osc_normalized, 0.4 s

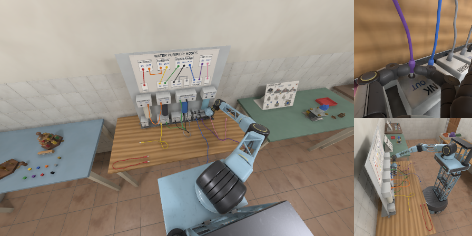R 759 -319 860, 17 50 -85, 10 85 52, 6, tips 0 -18 158, 30 127 155, 0 11 161, -30 127 154. Base. Head -16 50. Camera 14 182 1888, 62 -18 -77, -28 -96 0

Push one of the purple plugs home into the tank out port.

[0.037, -0.008, 0.007, -0.005, 0.002, 0.001, 1.00, 0.000, 0.000, 0.000, 0.000, 0.000, 0.000, 0.000, 0.000, 0.000, 0.000, 0.000, 0.000, 0.000, 0.000, 0.000, 0.000, 0.000]
